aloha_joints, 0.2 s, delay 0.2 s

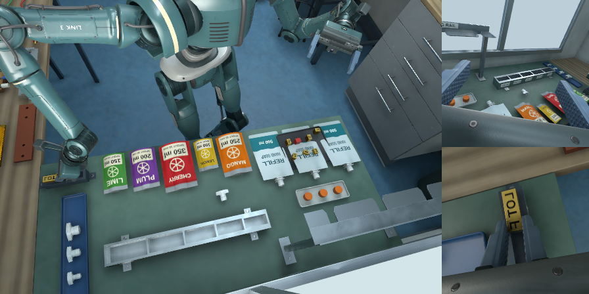R joints 45 117 -103 117 -139 59 150, 70 -647 57, -25 -57 -78, -89 46 -6, 19. L joints 9 30 11 135 -86 66 -26, 389 138 341, 42 -90 -7, -90 -43 2, 110. Torso joints 434. Base. Camera 572 -488 879, -28 33 -90, 65 76 8
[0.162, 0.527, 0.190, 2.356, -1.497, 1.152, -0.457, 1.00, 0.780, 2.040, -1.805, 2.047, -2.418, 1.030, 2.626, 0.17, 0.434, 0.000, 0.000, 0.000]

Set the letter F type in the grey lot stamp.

[0.163, 0.527, 0.189, 2.357, -1.498, 1.151, -0.456, 1.00, 0.770, 2.009, -1.790, 2.010, -2.366, 1.041, 2.573, 0.00, 0.434, 0.000, 0.000, -0.001]
